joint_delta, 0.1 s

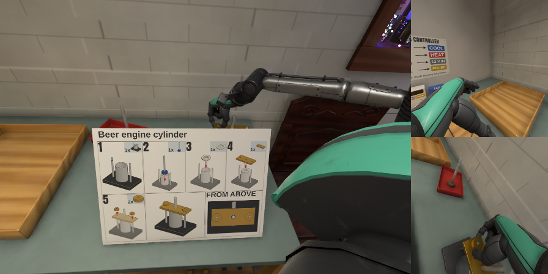R joints 61 93 -69 104 77 -42 18, 473 -466 140, -2 0 -100, 100 -1 -2, 12, tips 12 27 125, 18 64 125, 6 44 73, -10 41 65, -22 40 59. L joints -9 10 12 137 20 -50 36, 485 249 204, 61 -41 -67, -78 -48 -41, 96, tips 15 12 123, 21 -106 124, 4 -106 125, -13 -107 122, -28 -104 102. Torso joints 273. Base. Head -41 37. Camera 107 -57 555, 54 -53 -66, -65 -75 6

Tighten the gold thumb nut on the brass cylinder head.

R500500500500499499501488t505500500i497501500m500500500r500500499l500500500 B500500500
